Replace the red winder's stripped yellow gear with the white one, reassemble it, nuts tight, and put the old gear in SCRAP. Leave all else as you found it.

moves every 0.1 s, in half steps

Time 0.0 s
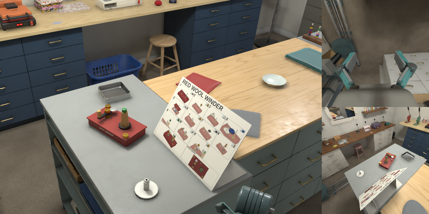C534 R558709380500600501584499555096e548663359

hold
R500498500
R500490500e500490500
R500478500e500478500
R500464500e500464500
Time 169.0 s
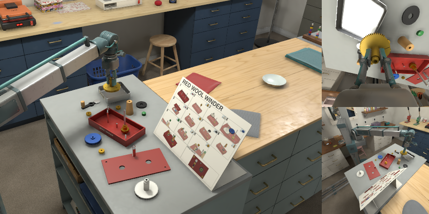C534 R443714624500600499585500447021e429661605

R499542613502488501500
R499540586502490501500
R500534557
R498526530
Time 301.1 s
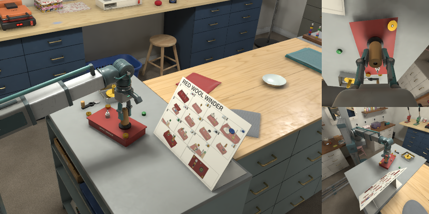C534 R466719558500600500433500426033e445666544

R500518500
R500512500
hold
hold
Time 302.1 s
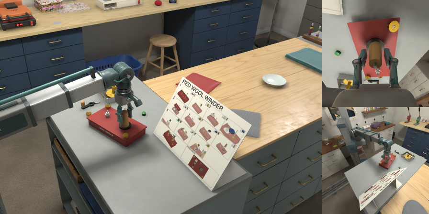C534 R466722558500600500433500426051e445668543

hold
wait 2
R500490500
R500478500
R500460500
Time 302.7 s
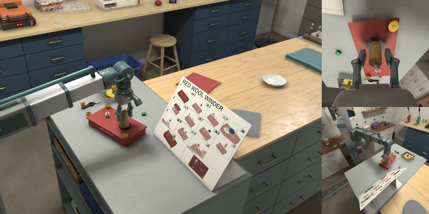C534 R466721558500600500433500426051e445667544

R500446500
R500436500
R502432504500498500483
R511442523500492500500
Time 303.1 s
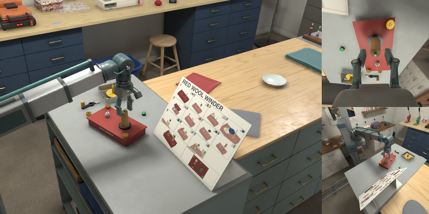C534 R466711558500600500433500425050e445658544

R523456549500484500500
R538484580500474500500
R549510603500466500500
R555536614500462500500
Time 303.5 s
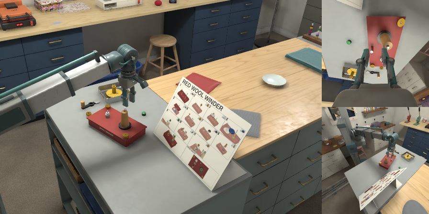C534 R471706569500600500443500418033e451654554

R557556618500462500500
R557574616500462500500
R551584609500464500500
R544596592500470500500
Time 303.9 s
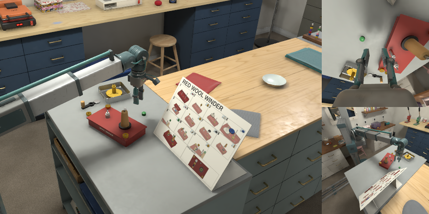C534 R480717588500600499463499407034e461663573

R535600575500476500500
R523588549502484501500
R512570528503490500500
R506546512
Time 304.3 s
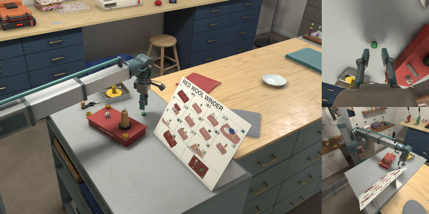C534 R485732598499600500474499404034e467677582

R502528504501498498500
R502514501
hold
hold
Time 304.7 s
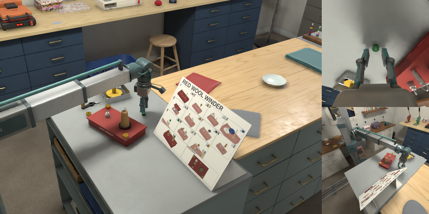C534 R486736599500600500475500403034e467680583

hold
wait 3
R500508500
R498516499
R498526499
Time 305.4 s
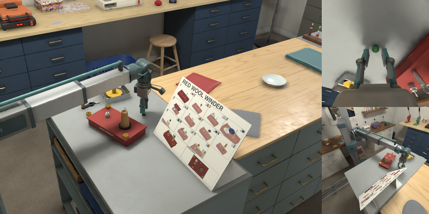C534 R485738599500600500475500403033e466681582

R500530500
R500528500
R500522500
R500514500
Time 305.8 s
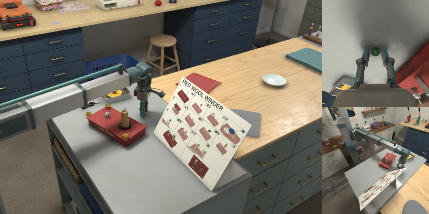C534 R485742599500600500475500403034e466685582

R500510500
hold
hold
R500500500500500500477
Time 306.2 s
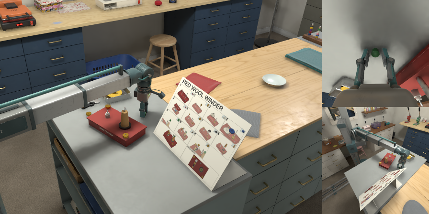C534 R485743599500600500475500403034e466686582

hold
hold
hold
hold
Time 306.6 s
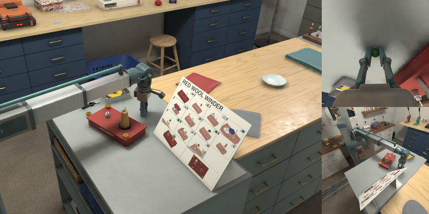C534 R485743599500600500475500403021e466686582

hold
hold
hold
R500488500
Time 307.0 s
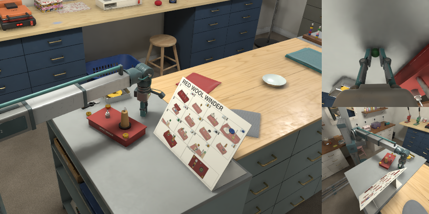C534 R485743599500600500475500403021e466686582

R500472497
R496448492500498500500
R493430482
R483412463500494500500
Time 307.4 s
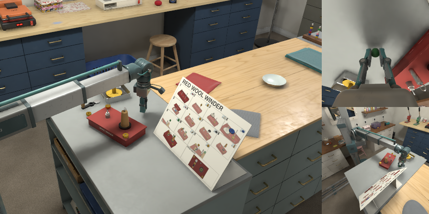C534 R485734597500600500475500403021e466680581

R472402443500490500500
R462398420500484500500
R452400406499482502500
R446408394499480502500
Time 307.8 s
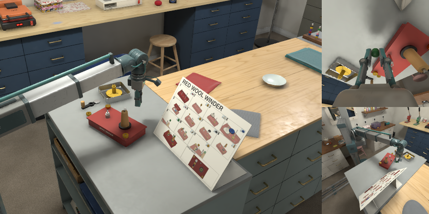C534 R478717584500600500484500401021e460665570

R445416388499480502500
R445428386500480500500
R446440391500480500500
R454460410500484500500
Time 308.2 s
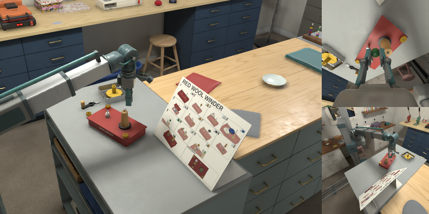C534 R469705565500600501496501400021e450654552

R467480434497488500500
R481498459497492500500
R489508477
R495508489500498500500
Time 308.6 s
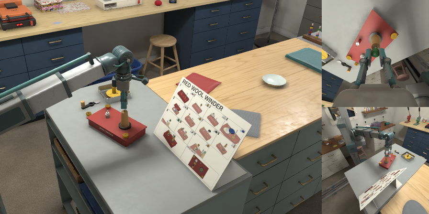C534 R465704558500600500500500400021e446653544

hold
hold
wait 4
R500506500
R500512500
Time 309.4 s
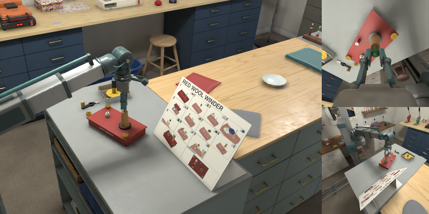C534 R465705558500600500500500400021e445653544

R500516500
R500514500
R500512500
R500510500
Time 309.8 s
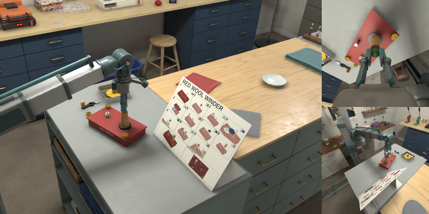C534 R465708558500600500500500400021e445655544

R500508500
R500508500
hold
hold
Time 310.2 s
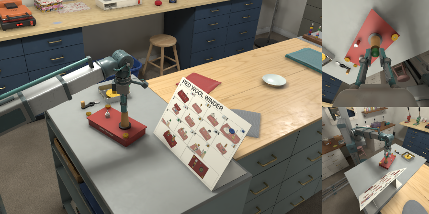C534 R465708558500600500500500400021e445656544

hold
R497500500
hold
R499498502
hold
R500498503
hold
R502500501
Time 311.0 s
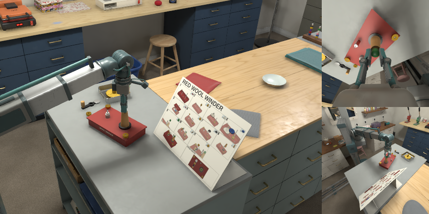C534 R466709558500600500500500400021e445656544

R503500500
hold
R501500498
R500500497
hold
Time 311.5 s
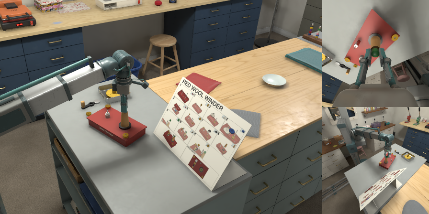C534 R466709558500600500500500400021e445656544

hold
R498500499
hold
R497500500
hold
hold
R500502500
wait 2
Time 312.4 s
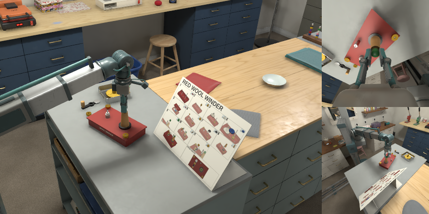C534 R465709558500600500500500400021e445657544

R500506500
R500508500
R500512500
R500514500
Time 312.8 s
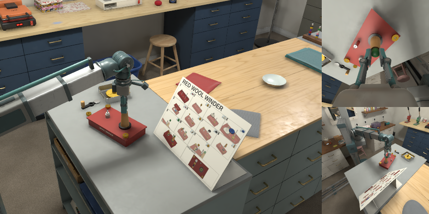C534 R466710558500600500500500400021e445657544

R500514500
R500518500
hold
hold
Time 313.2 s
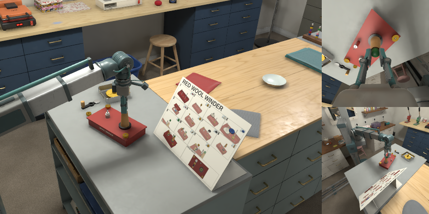C534 R466710558500600500501500400021e445658544

R500512500
R500506500
R500502500
R498498499
R498496499
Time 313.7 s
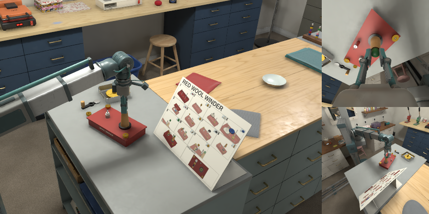C534 R466710558500600500501500400021e445658544

hold
hold
R498498499
R500500500
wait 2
R498500499499500502512
hold
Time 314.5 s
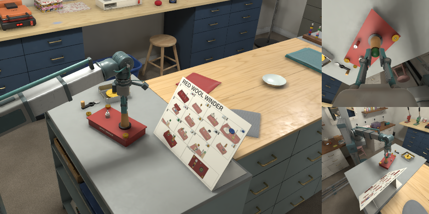C534 R466710558500600500501500400021e445658544

hold
R500500500
hold
hold
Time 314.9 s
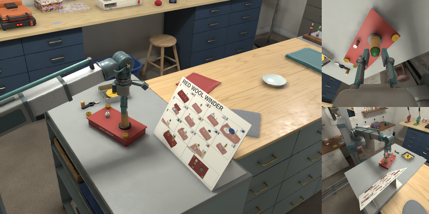C534 R466710558500600500501500400033e445658544

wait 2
R500492500
R500482500
R500466500
R498458503500498500507
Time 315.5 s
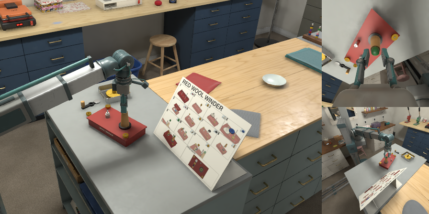C534 R466708558500600500501500400033e446656544

R483460520500492500500
R466470540500484500500
R447490563500476500500
R434508580500470500500
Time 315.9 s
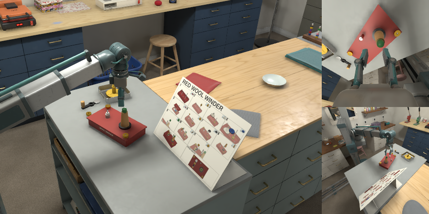C534 R461702563500600500508500400040e442651548

R424524591500466500500
R418534599500462500500
R417542600500462500500
R417546600500462500500
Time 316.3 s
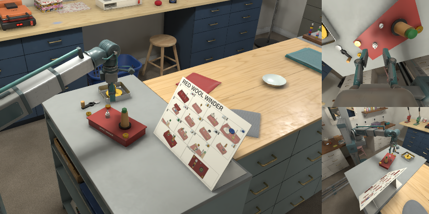C534 R448707579500600499529499404040e430655562

R418550599502462501500
R416554598502462501500
R418558596502464501500
R420560595502464501500
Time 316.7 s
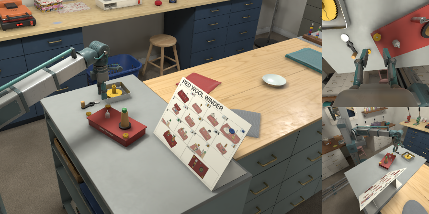C534 R434716595500600499549500413040e418663577

R423566592502464501500
R425570589500466500500
R432574579500470500500
R443572568500474500500
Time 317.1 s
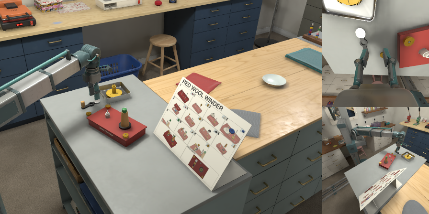C534 R421727611500600499565499424040e408673590

R460562548502482501500
R476548530502488501500
R488534513
R495522506
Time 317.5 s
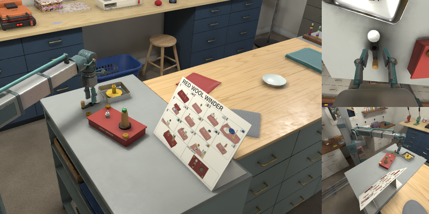C534 R416737617500600500572500430040e403680596

hold
hold
hold
hold
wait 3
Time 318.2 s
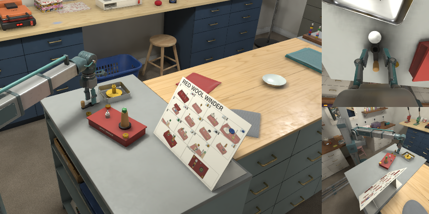C534 R416738617500600500572500430040e403682596

R500510500
R498518499
R498524499
R500524500
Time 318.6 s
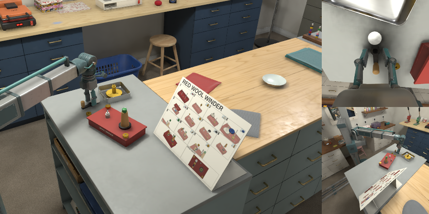C534 R416741617500600500572500430040e403684596

R500518500
R500514500
hold
hold
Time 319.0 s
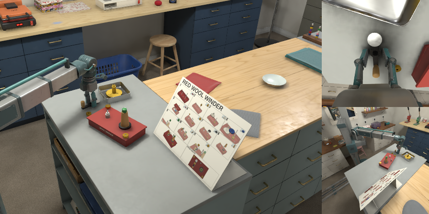C534 R416743617500600500572500430040e403686596

hold
R500500500500500500477
hold
hold
hold
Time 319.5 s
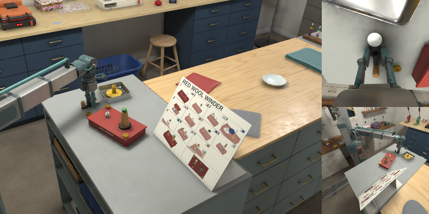C534 R416743617500600500572500430028e403686596

hold
hold
hold
hold
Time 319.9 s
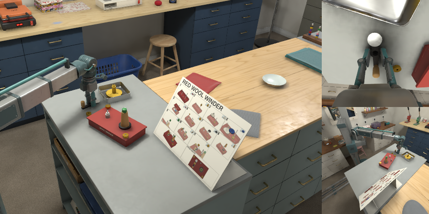C534 R416743617500600500572500430028e403686596

R500488500
R501472498
R509454487
R518440471500498500500
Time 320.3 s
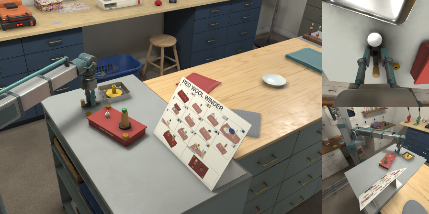C534 R416740617500600500572500430028e403683595

R535432449500496500500
R547430428
R560432410500496500500
R567436398500494500500
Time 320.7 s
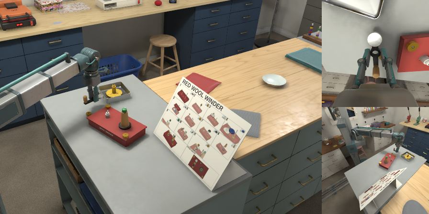C534 R423728606499600500573501432028e409673586

R572440391500492500500
R574448388
R572456391498494499500
R567468398498494499500
